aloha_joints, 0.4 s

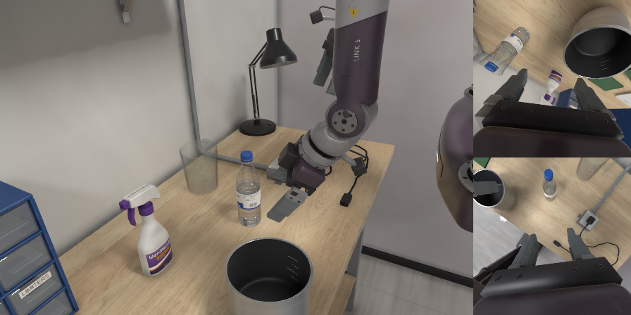R joints -4 11 0 133 33 22 109, 407 -119 1272, 29 22 -93, 71 -70 6, 58. L joints -5 13 41 127 2 -34 26, 401 166 1133, 55 -3 -83, -31 92 -24, 94. Torso joints 947. Camera 166 676 1513, 48 -75 -47, -86 -51 -6
[-0.079, 0.229, 0.707, 2.214, 0.030, -0.596, 0.445, 1.00, -0.073, 0.185, -0.008, 2.324, 0.576, 0.375, 1.897, 0.62, 0.947]

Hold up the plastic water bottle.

[-0.255, 0.559, 0.973, 1.883, 0.003, -1.194, 0.249, 1.00, -0.125, 0.293, -0.033, 2.305, 0.461, 0.220, 2.149, 0.62, 0.946]
